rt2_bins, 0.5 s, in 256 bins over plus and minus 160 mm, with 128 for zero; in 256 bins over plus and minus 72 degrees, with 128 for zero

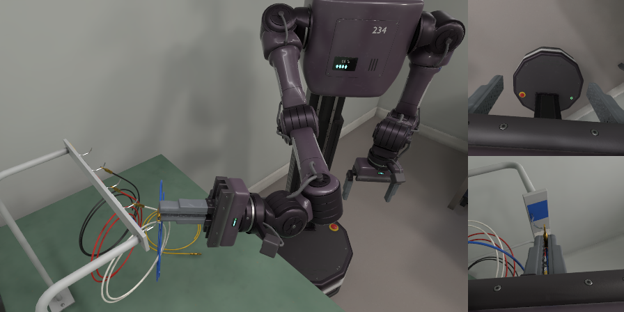R 680 -426 379, 27 -93 26, -21 21 96, 5. L 357 48 119, 0 0 -100, 0 -100 0, 110. Camera 1001 -313 741, -79 -3 -61, -5 100 2

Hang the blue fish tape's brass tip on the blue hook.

0 132 123 120 122 121 128 255 128 128 128 128 128 128 0
